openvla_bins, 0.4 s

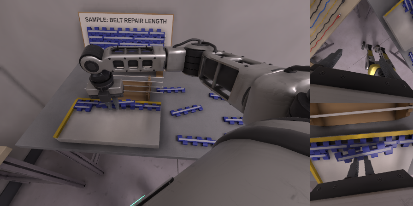R -165 13 509, 1 63 78, 100 -7 5, 17. L -376 101 64, 0 63 78, 85 -41 33, 110. Base. Head -32 51. Camera 484, 0 -63 -78

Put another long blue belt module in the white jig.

96 152 136 128 144 149 0 128 128 128 128 128 128 255 128 128 128 128 128
